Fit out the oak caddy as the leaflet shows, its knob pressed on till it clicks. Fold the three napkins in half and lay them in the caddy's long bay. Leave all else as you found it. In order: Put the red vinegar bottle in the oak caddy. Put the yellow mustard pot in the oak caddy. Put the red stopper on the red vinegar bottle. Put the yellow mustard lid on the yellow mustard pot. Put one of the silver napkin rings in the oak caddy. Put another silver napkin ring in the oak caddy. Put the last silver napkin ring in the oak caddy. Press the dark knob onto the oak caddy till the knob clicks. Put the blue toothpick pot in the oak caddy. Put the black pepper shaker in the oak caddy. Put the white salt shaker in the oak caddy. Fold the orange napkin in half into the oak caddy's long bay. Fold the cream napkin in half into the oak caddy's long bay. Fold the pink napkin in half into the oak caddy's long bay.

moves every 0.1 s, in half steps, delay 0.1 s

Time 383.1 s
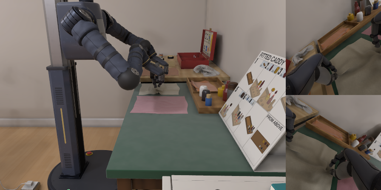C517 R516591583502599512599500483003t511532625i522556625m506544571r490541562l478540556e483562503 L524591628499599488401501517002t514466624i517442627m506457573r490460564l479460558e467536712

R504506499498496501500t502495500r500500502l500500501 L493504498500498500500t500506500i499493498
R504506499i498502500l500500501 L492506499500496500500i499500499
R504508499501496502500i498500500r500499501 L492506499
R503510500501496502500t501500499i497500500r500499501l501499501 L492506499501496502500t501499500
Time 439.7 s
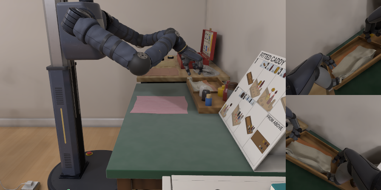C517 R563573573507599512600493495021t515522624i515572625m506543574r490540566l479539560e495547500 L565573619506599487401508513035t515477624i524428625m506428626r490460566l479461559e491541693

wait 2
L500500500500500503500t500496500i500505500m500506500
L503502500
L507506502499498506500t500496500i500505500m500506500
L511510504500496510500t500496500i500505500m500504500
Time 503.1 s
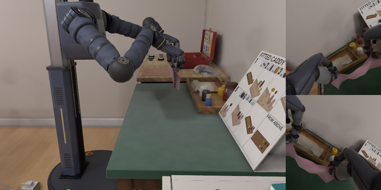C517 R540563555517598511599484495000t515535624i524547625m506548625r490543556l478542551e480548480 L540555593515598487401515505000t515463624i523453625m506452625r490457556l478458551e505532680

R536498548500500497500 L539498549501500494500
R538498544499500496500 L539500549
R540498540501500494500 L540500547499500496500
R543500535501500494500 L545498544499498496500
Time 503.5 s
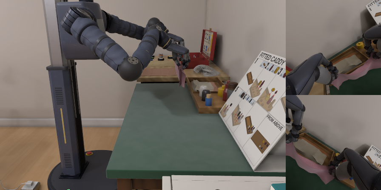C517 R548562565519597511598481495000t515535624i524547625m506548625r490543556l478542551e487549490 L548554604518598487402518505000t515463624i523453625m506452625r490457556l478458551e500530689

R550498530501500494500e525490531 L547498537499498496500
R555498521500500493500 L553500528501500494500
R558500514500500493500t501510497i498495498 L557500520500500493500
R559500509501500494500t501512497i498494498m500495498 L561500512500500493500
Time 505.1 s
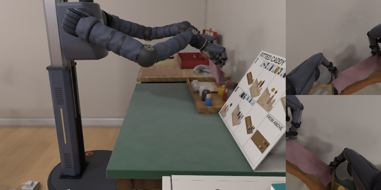C517 R598563573533594511594467495000t513536624i523546624m503546624r490543556l478542551e502540512 L599555615531594487405532505000t515462624i524454624m506452625r490457556l478458551e506529681

R553502498501500494500 L558502497
R549502499501500494500 L550502497499500496500t502478492
R545502497499502496500 L545502497501498494500
R538502497 L538502497
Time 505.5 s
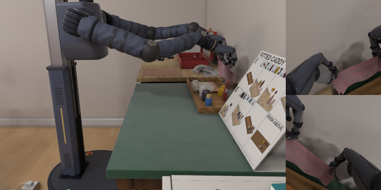C517 R610563572536593511593464496000t513536624i523546624m503546624r490543556l478542551e505536519 L611556614534593486406535505000t515462625i524453625m508452625r490457556l478458551e510528674

R532500499500500497500 L533500498500500497500m497510495
R524500499t504517494i498493497m503493497 L526500498
R519500499500500497500t503511496i499496498m503496498 L519498499t501484494i497508497m497508497
R513498498t503509497m502497498 L513500500500500497500t501489496i498505498m498505498
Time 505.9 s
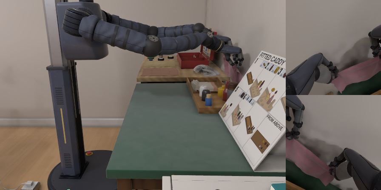C517 R617564572537592510593463495000t513536624i523546624m504547625r490543556l478542551e507532526 L619556613536592486407536505000t515461625i524452625m508451625r490457556l478458551e513528668

R507500500t502510497i498497499m500496498 L507500500
hold
R500500500
L500500500
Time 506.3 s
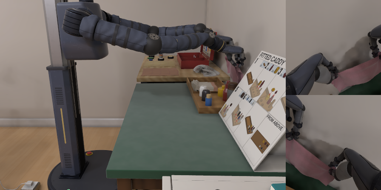C517 R619564572538592510593462495000t514535624i524546624m507548625r490543556l478542551e508531528 L620556613537592486407538505000t515462625i524453625m507452625r490457556l478458551e513527666

hold
hold
hold
hold
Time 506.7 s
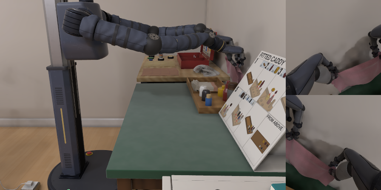C517 R619564572538592510593462495000t514535624i524546624m507548625r490543556l478542551e508531528 L621556613537592486407538505000t515462625i524453625m507452625r490457556l478458551e513527666

hold
hold
hold
hold
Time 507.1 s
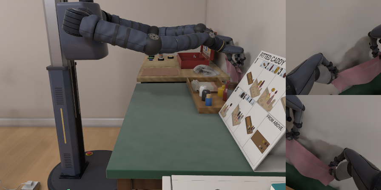C517 R619564572538592510593462495000t514535624i524546624m507548625r490543556l478542551e508531528 L621556613537592486407538505000t515462625i524453625m507452625r490457556l478458551e513527666

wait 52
R500500500 L500502500
R500504500 L500504500
R500508500 L500510500
R499514498 L499516498
R499518498 L499522498
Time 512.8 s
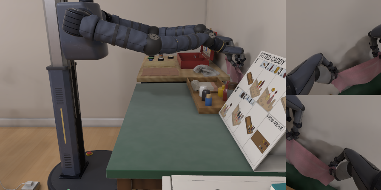C517 R619565572538592510593462495000t514535624i524546624m507548625r490543556l478542551e507531528 L621557613537592486407538505000t515462625i524453625m507452625r490457556l478458551e513528666

R499522498 L499524498
R500524500 L499528498e499506498
R499528498 L499532498
R497528500e498504501 L497532500
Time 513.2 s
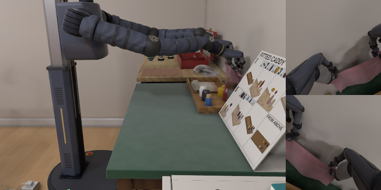C517 R619570571538592510593463495000t514535624i524546624m507548625r490543556l478542551e507533529 L620563613537592486407537505000t515462625i524453625m507452625r490457556l478458551e513530665

R497528500e499500498 L494532499
R499528498 L492530499
R496528498 L487530500498498501500
R491526502 L481524501500496503500
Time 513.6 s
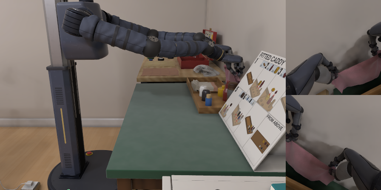C517 R619576571538592510593462495000t514535624i524546624m507548625r490543556l478542551e506534530 L619570613537592486407538505000t515462625i524453625m507452625r490457556l478458551e512533665

R487522500500498500500 L477520502500496503500
R484516499500496500500 L473516500501496502500
R482514499498496501500 L470514500500494503500
R477512499500494503500e495510469 L470514500500494503500
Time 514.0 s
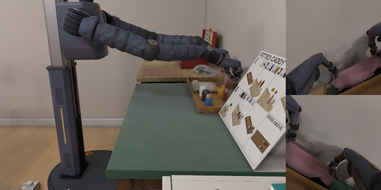C517 R616581571538592511593463497000t514535624i524546624m507548625r490543556l478542551e505537528 L615574613536593487407536502000t515462625i524453625m507452625r490457556l478458551e509537667

R474510502501494502500 L472514503500496503500
R474508499501494502500t502512496i498495498m499495497 L471514501501496504500
R474508502501494502500t502510497i499496498m499495498 L471512501501496504500
R474508502500494503500 L471514501501496504500
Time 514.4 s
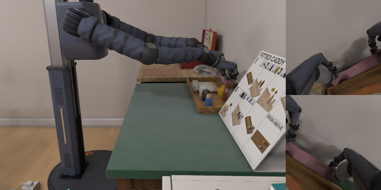C517 R611583571536592512593464500000t514535624i524546624m507548625r490543556l478542551e503540521 L608577613534593488406534498000t515462625i524453625m507452625r490457556l478458551e507540671

R474508502500494503500 L471514501501496504500
R474506499501494502500t502511497 L471514501501494504500
R473506500501494502500 L471514501501494504500e491502514
R473508500498494501500 L471512501498496504500
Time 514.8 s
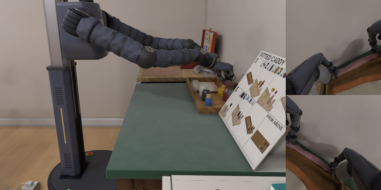C517 R605585572534593514593465504000t514535624i524545624m507547625r490543556l478542551e501543515 L602581614531594490405531495000t515462625i524453625m507452625r490457556l478458551e504542673

R472508503498494501500 L471510501498496504500
R472506503500494503500 L470512503501496504500
R472504503 L470512503501496504500
R473504500501496502500 L470510500499496506500
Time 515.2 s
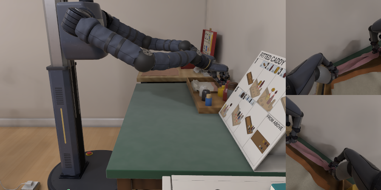C517 R599586572533593515594466509000t514535624i524545624m507547625r490543556l478542551e499546511 L596583614529595490404528492000t515462625i524453625m507452625r490457556l478458551e502543676

R474504502501494502500 L470508500499496506500
R474504502 L468508501501496504500
R474506502500496503500 L470508503501496504500
R474504502 L470506503499496506500
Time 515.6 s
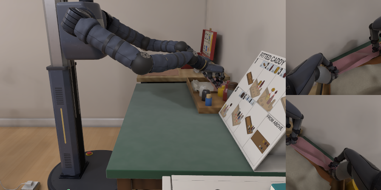C517 R594587572531594516594467511000t514535624i524545624m507547625r490543556l478542551e496548507 L589585614526596491404525489000t515462625i524453625m507452625r490457556l478458551e500545678

R473502500 L468506501499498506500
R472502503 L468506501499498506500
R473502500500498503500 L468504501499498506500
R474502502 L471504501
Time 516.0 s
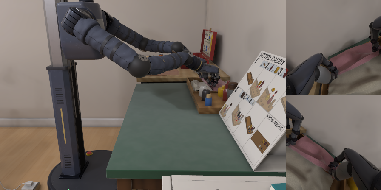C517 R588588573530594516594468513000t514535624i524545624m507547625r490543556l478542551e494550503 L582587615523597491403522487000t515462625i524453625m507452625r490457556l478458551e498546680

R477502502 L473506500501500504500
R480502503 L477504502499500506500e496496511
R483502500 L481502501e497494510
R490500500 L488500501
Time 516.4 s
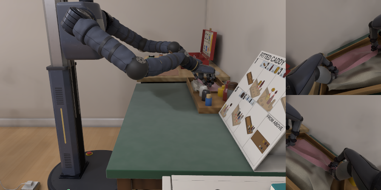C517 R583588573529594516594469513000t514535624i524545624m507547625r490543556l478542551e492552501 L576588615520598491403518486000t515462625i524453625m507452625r490457556l478458551e496547683

R494500499 L493502500501500502500
R497500500500498500500
L499500498
hold
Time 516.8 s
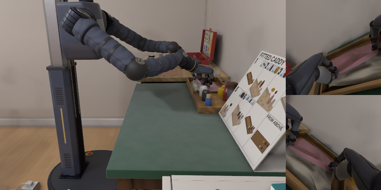C517 R581589573529594516594469514000t514535624i524545624m507547625r490543556l478542551e491552500 L574588615519598491403517486000t515462625i524453625m507452625r490457556l478458551e495546684

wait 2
Rt502509497i499500500m499498498r500500501l500500501 Lt500491497i499503499m499502498r500500501l500500501
R498500501t501501499i501511503m500509500r500499504l500500503 Lt500501499i501490502m500492500r500502503
R496498501500500503500t501491500i501521502m500520500r500498509l501498506 Lt500512499i501482501m500481500r500501505l501502505
R494498502t501487500i502523501m500523500r500499506l501498507 Lt500516500i500478500m500479500r500502505l501503507
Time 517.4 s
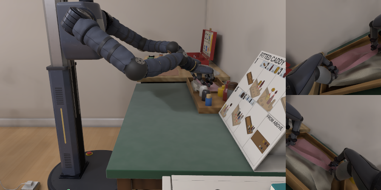C517 R581589573529594516594469514000t514536624i524549625m507552625r490542558l478542553e491552500 L574588615519598491403517486000t515462624i524449626m507448625r490458558l478458552e496546683

R493498500500500503500i500518499 Li500483499m500484500r500501504
R490500500498500504500i499510499r500500502l500499503 Li499490499r500500502l500501504
R490500500m500502500r500499503 Lr500500502
R490498500500498503500r500500502 L500498500r500500502
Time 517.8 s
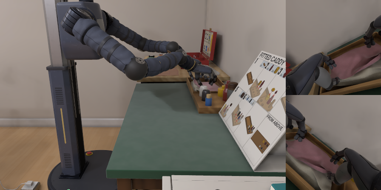C517 R579589573526595515595471514033t515523624i524571626m506572625r490541564l478539559e491552500 L574588615519598491403517486034t515477624i524429626m507428625r490459563l479461558e496546683

R491498502500498503500r500500501
R493498500500500503500 Lr500500502
R496500501500500503500
hold
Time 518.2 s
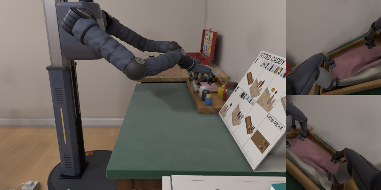C517 R577588573524596515595473515034t515522624i524572625m507572625r490541566l478539559e491551499 L574588615519598491403517486035t515478624i523428625m507428625r490459565l479461559e496546683

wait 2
R497500500 L498498501
R494500499498500501500 L498496501
R490498500500502503500 L500492500
R487496502499502506500 L499488498
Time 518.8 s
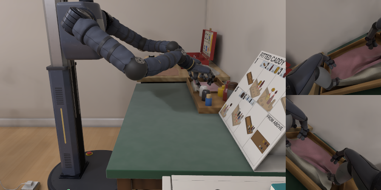C517 R577589573524596515595474515034t515522624i524572625m507572625r490541566l478539559e491551499 L574588615519598491403517486035t515478624i523428625m507428625r490459566l479461559e495546684

R481496501500504507500 L499482498
R481494501502504509500 L500478500498502501500
R484486499499506508500 L501474502500504503500
R490472500498508507500 L501470502500506503500
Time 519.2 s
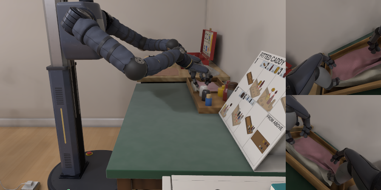C517 R573588574519597515597479513034t515522624i524572625m507572625r490541566l478539559e491551498 L574584615518598490402517486035t515478624i523428625m507428625r490459566l479461559e496545684

R495462504500508507500 L500466500500506503500
R500458503500508507500 L500464500501508504500
R503456500499510506500 L500464500501508504500
R503456500501510504500 L501464502500508503500
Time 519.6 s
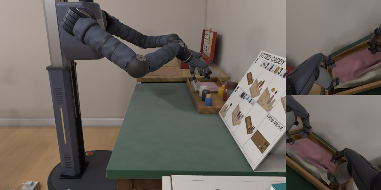C517 R572580574515598513598484507034t515522624i524572625m507572625r490541566l478539559e493549500 L574577615515598490401515491035t515478624i523428625m507428625r490459566l479461559e497542685

R501460502501508504500e516476505 L500468500498506504500
R500462500498506504500 L500470500500506503500
R500468500498506504500 L500474500500506503500
R500474500500506503500 L500478500500504503500
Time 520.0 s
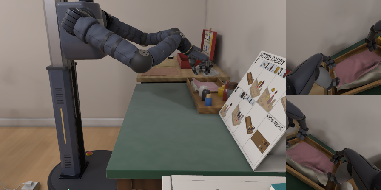C517 R572572574513598512599487501034t515522624i524572625m507572625r490541566l478539559e497544501 L574570615513599488401512496035t515478624i523428625m507428625r490459566l479461559e498538686

R503478500501504502500 L501482502500504503500
R501482502501504502500 L500488500
R500490500 L500492500
R500494500 L500494500
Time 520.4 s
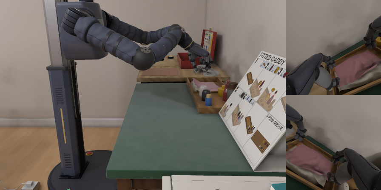C517 R572567574512599512599489497034t515522624i524572625m507572625r490541566l478539559e498542503 L574566615511599488401511499035t515478624i523428625m507428625r490459566l479461559e499536687

R500498497498500501500 Le502492503
hold
R500500500
hold
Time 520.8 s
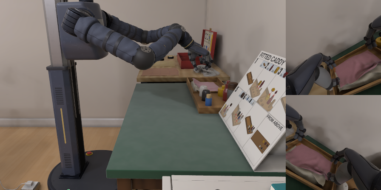C517 R572566574511599511599489497034t515522624i524572625m507572625r490541566l478539559e499542503 L574566615511599488401510499035t515478624i523428625m507428625r490459566l479461559e500535687

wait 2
R500502500 L502502499500502500500
R503504500 L504506499
R506510501 L506510501501500502500
R508516501500500503500 L508514501501500502500
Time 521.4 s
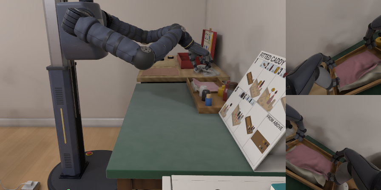C517 R572567574511599511599489497034t515522624i524572625m507572625r490541566l478539559e499542503 L575566615510599488401510500035t515478624i523428625m507428625r490459566l479461559e499535687

R513522500 L511520502501502502500
R517524502500502503500 L515526504502502503500
R520530503498502504500 L520530503502502503500
R521536502498502504500 L522534503502502503500
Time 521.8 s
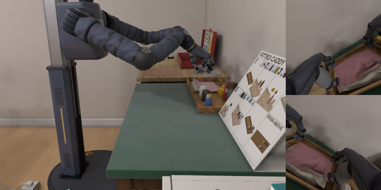C517 R575571574509599511600491496034t515522624i524572625m507572625r490541566l478539559e499542505 L577570616508599489400509501035t515478624i523428625m507428625r490459566l479461559e500536686

R524542502499500506500 L524538502501502504500
R527542503499500506500 L525542504501504504500
R528542501499502506500 L528544504502504503500
R525544504498502504500 L526544505502502503500
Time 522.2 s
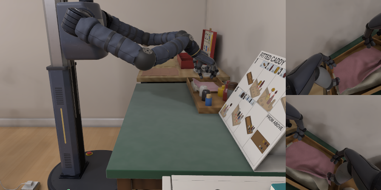C517 R580579574505599510600496496034t515522624i524572625m507572625r490541566l478539559e500544510 L582578616505599490400505503035t515478624i523428625m507428625r490459566l479461559e501538682

R517542502498502504500 L522542503502502503500
R507538502e500504513 L517540502
R496532501 L508534501
R487528502500500500500 L502530499500500500500
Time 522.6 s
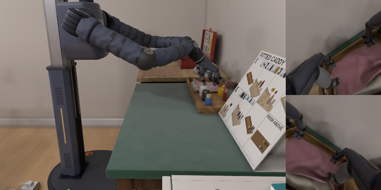C517 R584589575502600509600499495034t515522624i524572625m507572625r490541566l478539559e500545515 L587588617502600491400503505035t515478624i523428625m507428625r490459566l479461559e502541678

R486522501 L498526501
R490518500 L500520500
R493512500 L500514500
R496506501 L500508500
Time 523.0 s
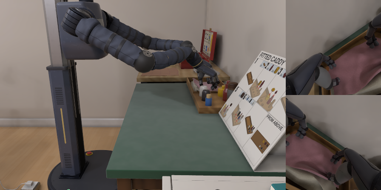C517 R581594575502600509600499495034t515522624i524572625m507572625r490541566l478539559e499547514 L587593617502600491400502505035t515478624i523428625m507428625r490459566l479461559e502543677

R497502500
hold
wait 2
R500502500
hold
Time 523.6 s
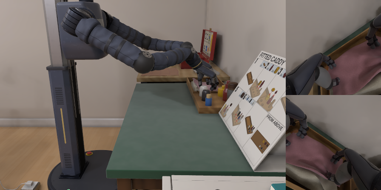C517 R581595575502600509600499495034t515522624i524572625m507572625r490541566l478539559e498548514 L587595617502600491400502505035t515478624i523428625m507428625r490459566l479461559e502543677

R500504500 L500502500
R500504500
R498506501
hold
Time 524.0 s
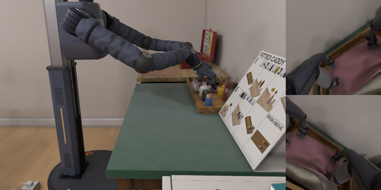C517 R581595575502600509600499495034t515522624i524572625m507572625r490541566l478539559e498548514 L588595617502600491400502505035t515478624i523428625m507428625r490459566l479461559e502543677

R500502500 L499500498
R500502500 L499502498
hold
R500504500t500500501
